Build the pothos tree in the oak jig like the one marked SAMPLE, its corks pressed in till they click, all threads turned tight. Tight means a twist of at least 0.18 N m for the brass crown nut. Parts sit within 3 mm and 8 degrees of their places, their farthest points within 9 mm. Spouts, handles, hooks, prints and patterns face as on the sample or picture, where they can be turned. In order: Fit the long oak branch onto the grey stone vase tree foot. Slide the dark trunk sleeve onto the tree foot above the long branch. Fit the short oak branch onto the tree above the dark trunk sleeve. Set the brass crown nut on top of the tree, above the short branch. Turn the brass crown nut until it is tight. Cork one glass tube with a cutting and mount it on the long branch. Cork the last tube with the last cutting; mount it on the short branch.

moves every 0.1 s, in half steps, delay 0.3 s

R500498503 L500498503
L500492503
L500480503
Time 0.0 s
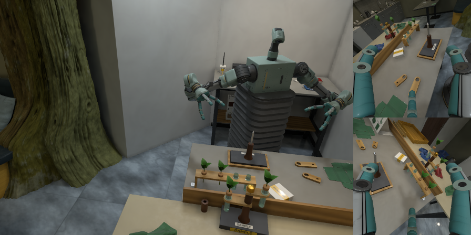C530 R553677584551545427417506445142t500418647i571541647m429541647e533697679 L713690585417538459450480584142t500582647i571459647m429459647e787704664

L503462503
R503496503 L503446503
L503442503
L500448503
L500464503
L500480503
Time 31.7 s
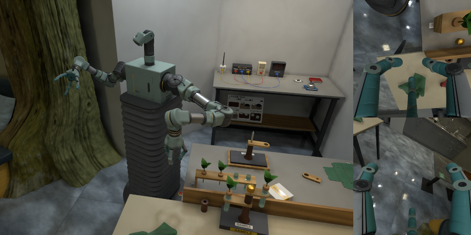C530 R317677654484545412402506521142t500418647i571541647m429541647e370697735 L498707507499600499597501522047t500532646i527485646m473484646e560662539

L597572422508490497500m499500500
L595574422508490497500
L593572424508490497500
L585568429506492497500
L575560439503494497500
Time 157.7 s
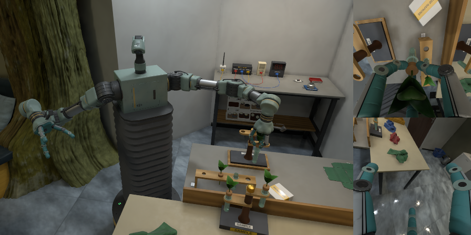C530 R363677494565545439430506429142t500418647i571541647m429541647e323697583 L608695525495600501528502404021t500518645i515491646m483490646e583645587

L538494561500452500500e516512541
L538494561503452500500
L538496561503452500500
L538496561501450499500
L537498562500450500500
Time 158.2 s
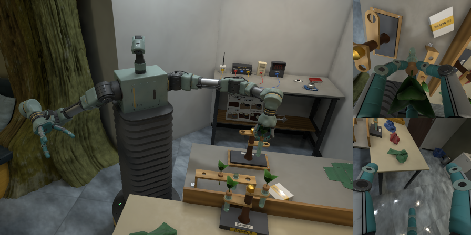C530 R363677494565545439430506429142t500418647i571541647m429541647e323697582 L616694537495600500559502419021t500518645i515491646m483490646e587646598

L537498562500450500500i475514483
L537498562500452500500
L538498564500452500500
L540500565500452500500
L541500566500452500500
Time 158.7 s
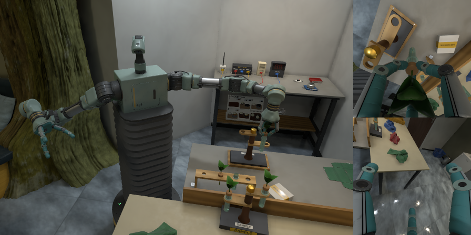C530 R363677494565545439430506429142t500418647i571541647m429541647e323697582 L624694549495600499583503444021t500518645i515491646m483490646e590648607

L545500573500456500500
L547500575501464499500
L540502568501476499500
L530500552
L516500530
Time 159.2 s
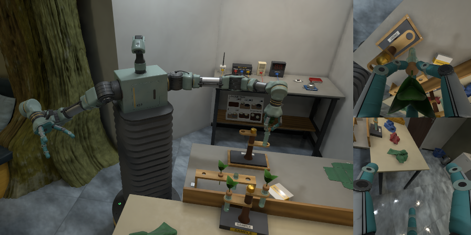C530 R363677494565545439430506429142t500418647i571541647m429541647e323697582 L632694560496600497596503472021t500518645i515491646m483490646e591648616

L507498516
hold
hold
hold
hold
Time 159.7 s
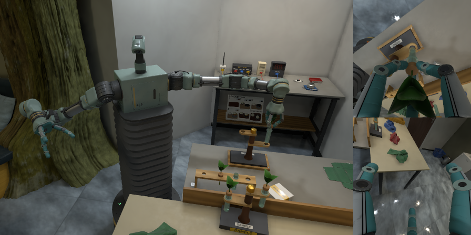C530 R363677494565545439430506429142t500418647i571541647m429541647e323697582 L638695570496600498598503482021t500518645i515491646m483490646e591648621

hold
hold
L494496500
hold
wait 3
L500506503
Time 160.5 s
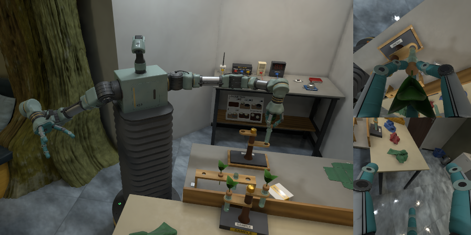C530 R363677494565545439430506429142t500418647i571541647m429541647e323697582 L638695570497600498598503482021t500518645i515491646m483490646e591648621

L500514503
L500524503
L500528503
L500534503499500499500
L499544501
L499558501
L499570501501498499500
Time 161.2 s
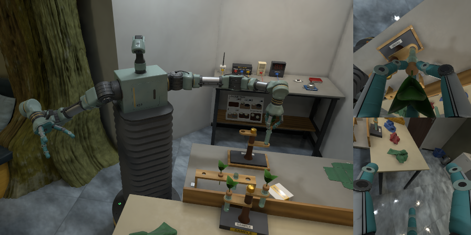C530 R363677494565545439430506429142t500418647i571541647m429541647e323697582 L638698570497600498598503482021t500518645i515491646m483490646e591650621

L499574501
L497570500
L497556500
L499540501
hold
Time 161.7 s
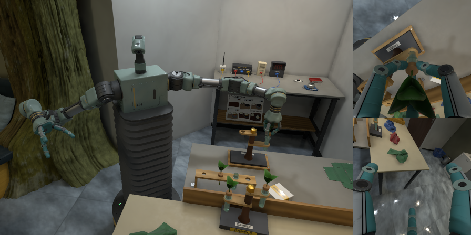C530 R363677494565545439430506429142t500418647i571541647m429541647e323697582 L638710570497600498598502483021t500518645i515491646m483490646e591656622

hold
hold
hold
L497498503t500490496i486508493m514508493
Lt500499500i499500500m501500500
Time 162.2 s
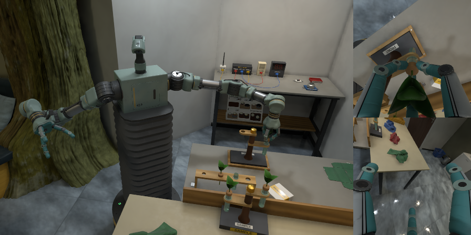C530 R363677494565545439430506429142t500418647i571541647m429541647e323697582 L638719570497600498599502483021t500518645i515491646m483490646e591660622

Lt500501500i501499500m499499500
Lt500502500i502499500m498499500
Lt500503499i503498499m497498499
Lt500509500i508495500m493496500
Lt500517500i514492500m487492500
Lt500513501i512493501m490494500
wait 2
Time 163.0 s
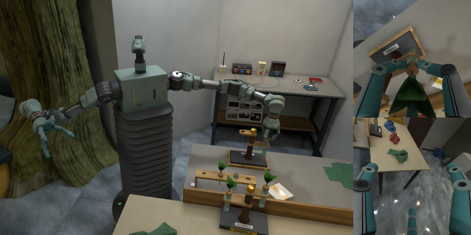C530 R363677494565545439430506429142t500418647i571541647m429541647e323697582 L638719570497600498599502483030t500523645i519489646m479488646e591660622

Lm499499500
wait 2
L499484501
L497468500
L499442501
L499422501
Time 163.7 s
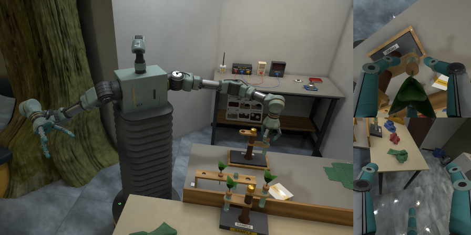C530 R363677494565545439430506429142t500418647i571541647m429541647e323697582 L638719570497600498599502483056t500536646i531482647m469482646e591660622

L499406501
L496400501
L494396500
L490398496500498500500
L469412480500494500500
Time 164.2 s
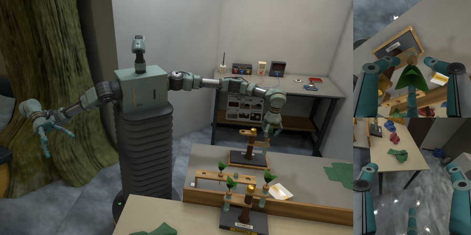C530 R363677494565545439430506429142t500418647i571541647m429541647e323697582 L638710570497600498599502483056t500536646i531482647m469482646e591655622

L443432460500488500500
L415460441501476499500
L398484429501464499500
L390506424501456499500
L388520425500452500500
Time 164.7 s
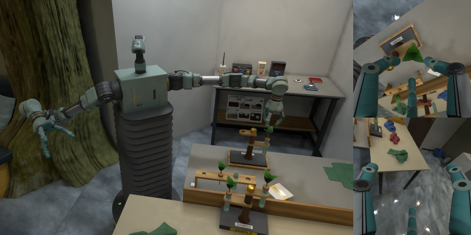C530 R363677494565545439430506429142t500418647i571541647m429541647e323697582 L634690567498600498599502486056t500536646i531482647m469482646e591646621

L391528425500452500500
L392534427500450500500e496528456
L395536427500450500500e493526451
L395540427500450500500e490530442
L395540427501450501500e486532432
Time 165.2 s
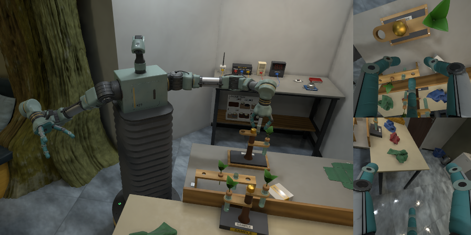C530 R363677494565545439430506429142t500418647i571541647m429541647e323697582 L613690552500600498599501514056t500536646i531482647m469482646e591650617

L395542427501450501500e483532429
L397542428501450501500e479532425
L397546428500450500500e476532425
L395548429500452500500e472530421
L397546428500456500500
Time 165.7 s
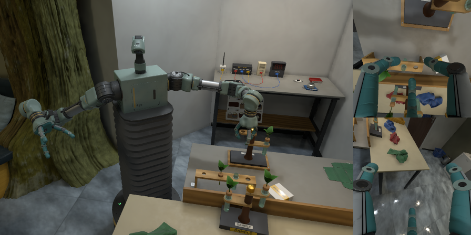C530 R363677494565545439430506429142t500418647i571541647m429541647e323697582 L592699537500600499588500547056t500536646i531482647m469482646e589656606

L402544434500464500500
L414540439499474501500e465524428
L433530453
L455522469
L475510486
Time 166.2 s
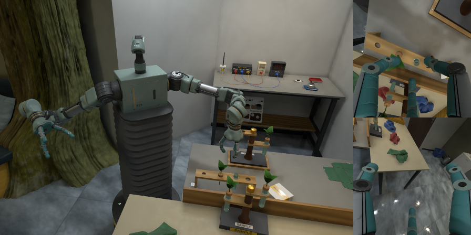C530 R363677494565545439430506429142t500418647i571541647m429541647e323697582 L571708522501600500569499572056t500536646i531482647m469482646e583662590

hold
L499500501500500500500
L500498503
hold
hold
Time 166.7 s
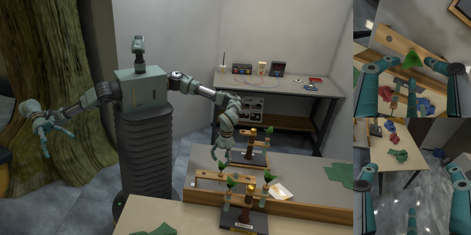C530 R362677494565545439430506429142t500418647i571541647m429541647e323697582 L561713515500600500564500577056t500536646i531482647m469482646e579665582

hold
hold
L503498503
hold
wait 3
L501508504
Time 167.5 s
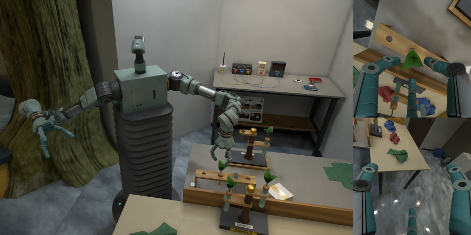C530 R362677494565545439430506429142t500418647i571541647m429541647e323697582 L561713515500600500564500577056t500536646i531482647m469482646e579665582

L503524506
L503548506
L501570504
L501588501
L501594501
L501584501
L500566503t500496500i496502500m503502500
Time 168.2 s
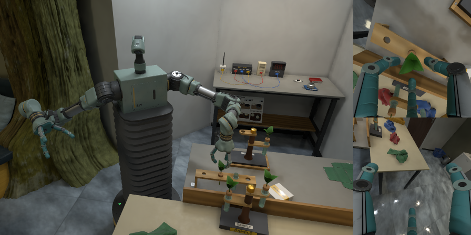C530 R362677494565545439430506429142t500418647i571541647m429541647e323697582 L562720515500600500564500577056t500536646i531482647m469482646e579669583

L500546503i496503500m504502500
L501532504t500496500i496503500
L501520504t500496500i496503500m504502500
Lt500496500i495503500m503502500
Lt500496500m503502500
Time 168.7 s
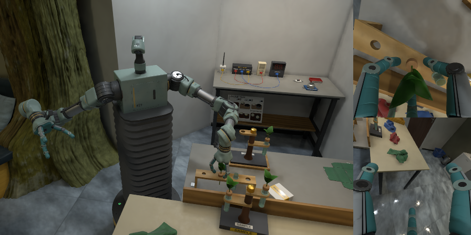C530 R363677494565545439430506429142t500418647i571541647m429541647e323697582 L562735515500600500564500577053t500534646i530482647m470483646e577678584

Lt500496500i495502500m503502500
Lt500496500i495502500m503502500
Lt500496500i495502500m503502500
Lt500496500i495503500m503502500
Lt500496500i496503500m503502500
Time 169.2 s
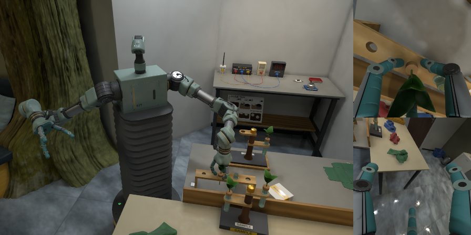C530 R362677494565545439430506429142t500418647i571541647m429541647e323697582 L562739515500600500564500577039t500527646i523487647m475486646e576680584

Lt500496500i496503500m504502500
Lt500496500i495503500
Lt500496500i499500499m504502500
Lt500501500i500500499m504502500
Lt500499500i497502499m501501500
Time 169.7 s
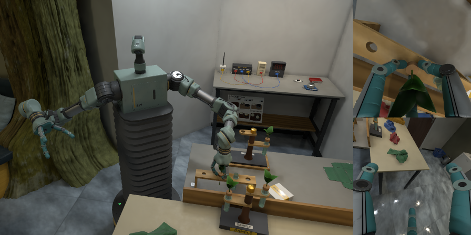C530 R362677494565545439430506429142t500418647i571541647m429541647e323697582 L562739515500600500564500577027t500521646i518490647m480488646e576680584

Lt500495498i490506496m506504497
L500498503t500489496i485509493m511507494
Lt500487494i482511490m516509491
L501492501i483510491
L501480501m515508492
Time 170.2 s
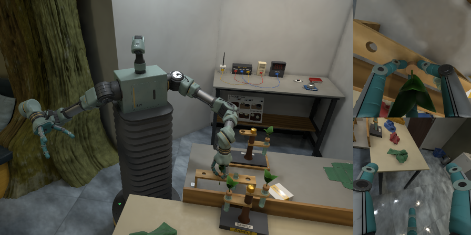C530 R362677494565545439430506429142t500418647i571541647m429541647e323697582 L562739515500600500564500577024t500520647i517490647m482490647e576680584

L501458501
L500434503
L500418503
L501410504
L503416503500508500500
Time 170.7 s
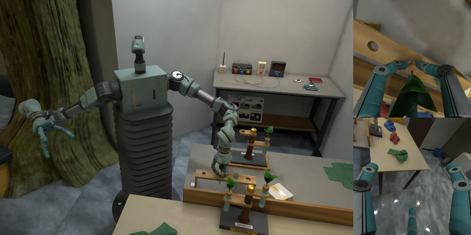C530 R363677494565545439430506429142t500418647i571541647m429541647e323697582 L562736515500600500564500577020t500518646i515491646m484491645e576678584

L506432503500522500500
L507452501500536500500m513506494
L510468501501544501500
L514476500500548500500
L517480500500548500500
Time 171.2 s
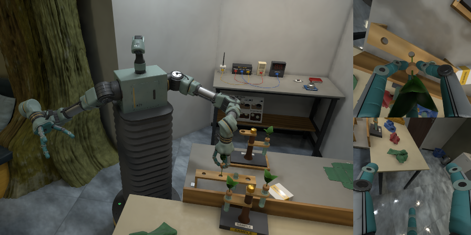C530 R362677494565545439430506429142t500418647i571541647m429541647e323697582 L562720515500600500567500574019t500518646i515491646m484491645e579669583

L517484500500548500500
L517486500500548500500
L520488500500548500500i485511491
L520490500500548500500
L521492499500548500500
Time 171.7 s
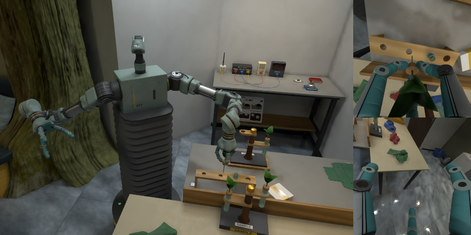C530 R362677494565545439430506429142t500418647i571541647m429541647e323697582 L564716514500600500585500552019t500518646i514491646m484491645e580663583

L521494499500548500500
L521494499500548500500
L521494499500548500500
L520494500499548501500
L520496500500548500500
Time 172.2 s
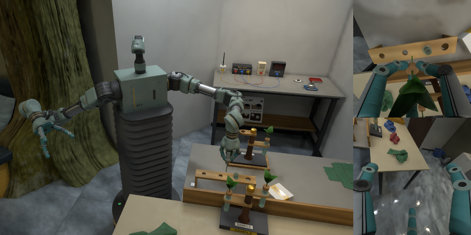C530 R362677494565545439430506429142t500418647i571541647m429541647e323697582 L568714514500600500599500517019t500518646i514491646m485491645e580659583

L520498500500548500500
L521498499499548499500
L521500499500550500500i485512490m512505494
L521498499500548500500
L524498499500548500500
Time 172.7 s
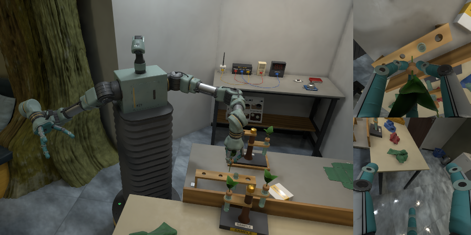C530 R363677494565545439430506429142t500418647i571541647m429541647e323697582 L573713513500600500599500483019t500518646i514491646m485491645e581657583

L524498499500548500500
L527500499499544501500
L530500499500536500500
L527500499499524499500
L517498500499514499500
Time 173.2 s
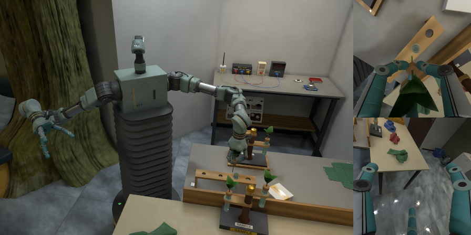C530 R363677494565545439430506429142t500418647i571541647m429541647e323697582 L577714512500600500587500451019t500518646i515492646m485491645e581654583

hold
L503498503
hold
Lt500488494m511504495
L500500503
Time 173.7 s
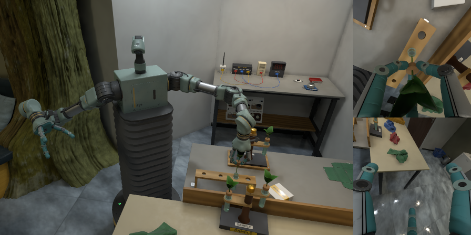C530 R363677494565545439430506429142t500418647i571541647m429541647e323697582 L581714511500600500577500436019t500518646i515492646m485491645e580654582

L500508503
L499522504501500499500
L499540504501500496500
L499556504500500494500
L500562503
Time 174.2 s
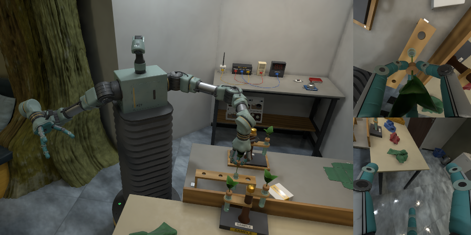C530 R363677494565545439430506429142t500418647i571541647m429541647e323697582 L582714511500600500577499436019t500518646i515491646m485491645e580654582

L500558503
L500548503
L500540503
L500532503
L500528503
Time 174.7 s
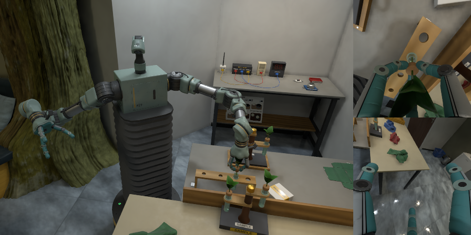C530 R363677494565545439430506429142t500418647i571541647m429541647e323697582 L581726511503600500577498436020t500518646i515491646m484491645e580660582

L500518503
hold
Li483512490m513507494
hold
hold
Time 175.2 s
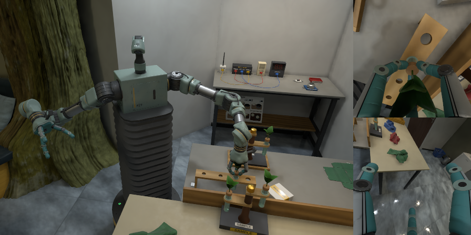C530 R363677494565545439430506429142t500418647i571541647m429541647e323697582 L581732511503600500577498436021t500518646i516492646m483490646e579664582

L500502503t499482491i476515484m520511489
L500508503t499480490i474516482m522512487
L500514503t499480489i473516481m523512486
L500520503t499480489m522512487
L500524503t499480489
L501528504t499480489
L501530504t500480490i474514483m523514485
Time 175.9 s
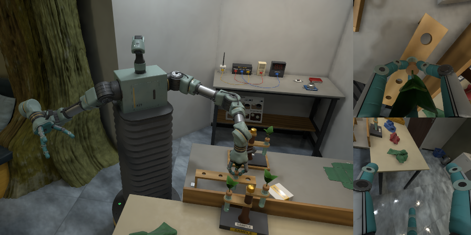C530 R362677494565545439430506429142t500418647i571541647m429541647e323697582 L581732511503600499577497436021t500518646i516492646m484490645e579664582

L501530504503500500500
L501530504
hold
hold
L501502501
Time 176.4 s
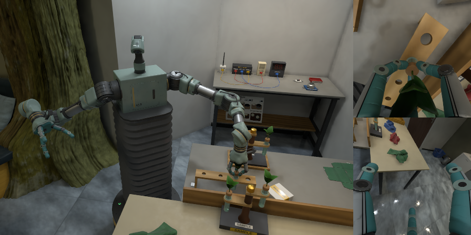C530 R362677494566545439430506429142t500418647i571541647m429541647e323697582 L581733511503600499577497436020t500518645i516492645m484490645e579665582

L501498504
L500474503
L500446503
L500414503
L499396504t500486493i480511489m517510491
L499392504i481511489
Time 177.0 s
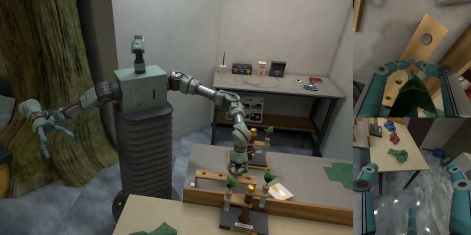C530 R363677494565545439430506429142t500418647i571541647m429541647e323697582 L581733511503600500577498436021t500518646i516492646m484490645e579664581

L500394506500502500500t500484492i478512487m519511489
L506392514500510500500t500482491i476514485m522512487
L510394527500520500500t500480490i474515483m524514485
L514406542501532501500
L516422552501540501500
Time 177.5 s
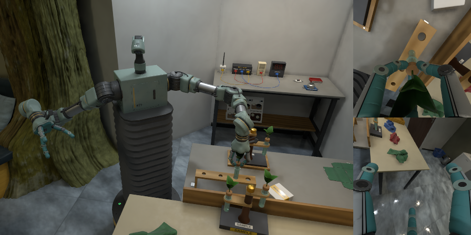C530 R362677494565545439430506429142t500418647i571541647m429541647e323697583 L581714511503600500577497436021t500518646i516491646m483490645e580653582

L517438557501546501500
L517450559500548500500
L518458558500550500500
L518464561500550500500
L518466561501550501500t500486493i481512489m519510490
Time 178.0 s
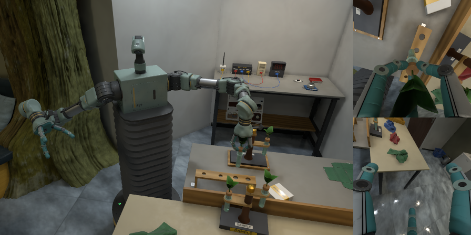C530 R363677494565545439430506429142t500418647i571541647m429541647e323697582 L584696519503600500562498421021t500518646i515491646m483490645e584642590

L520468562501548501500m518509491
L520468562501548501500
L518470564501548501500t500486494
L520472565501550501500
L518474566501550501500
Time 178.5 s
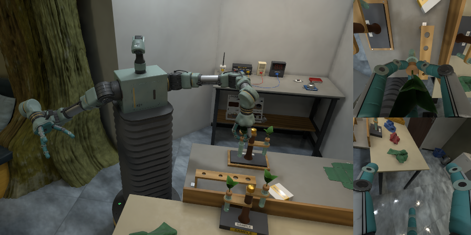C530 R363677494565545439430506429142t500418647i571541647m429541647e323697582 L588689530503600499531498405021t500518646i516491646m483490645e587637602

L520476565500550500500
L520478565499548501500
L520478565499548501500
L520478568501548501500
L518478566500550500500
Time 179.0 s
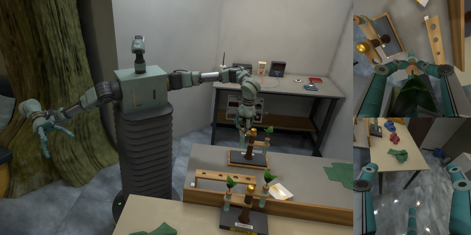C530 R363677494565545439430506429142t500418647i571541647m429541647e323697582 L591684542502600499500499400021t500518646i516492646m483490645e589634614

L520480568500550500500
L521480569500550500500
L523480574500548500500
L524480581501542501500
L524480583501536501500
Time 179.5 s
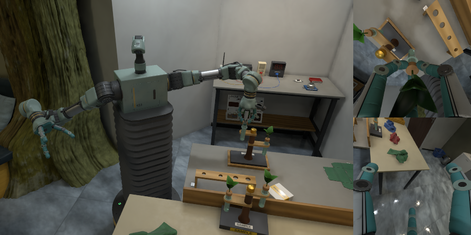C530 R363677494565545439430506429142t500418647i571541647m429541647e323697582 L595680555500600498466498406021t500518646i516492646m483490645e590634627

L523486574500524500500
L517492557500514500500
L509496534
hold
hold
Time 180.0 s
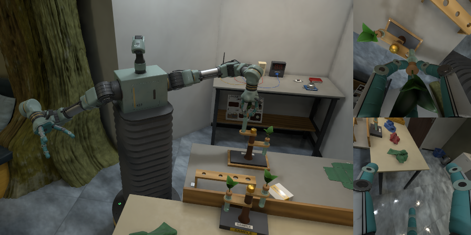C530 R363677494565545439430506429142t500418647i571541647m429541647e323697582 L601676572499600498438498421021t500518646i516492646m483490645e589635640

hold
hold
hold
hold
hold
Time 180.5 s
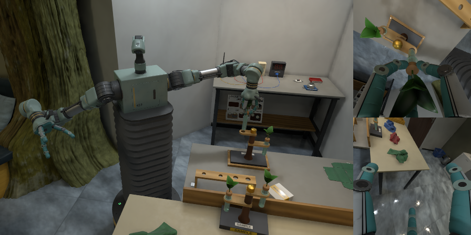C530 R363677494565545439430506429142t500418647i571541647m429541647e323697582 L602676575499600498436498423021t500518646i516492646m483490645e589637643

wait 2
L496506504
L494516506
L496524507
L497530506
L500536503499502499500
L499546501
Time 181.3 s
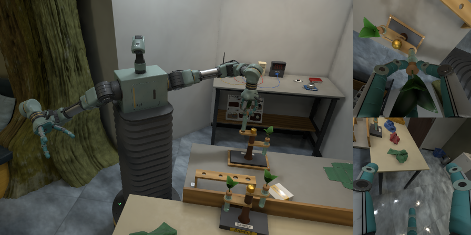C530 R363677494565545439430506429142t500418647i571541647m429541647e323697582 L602677576499600498436498423021t500518646i516492646m483490645e589637643

L499560501
L499572501499500501500
L500576503
L500572503
L499556501497500500500i481511489m518510489
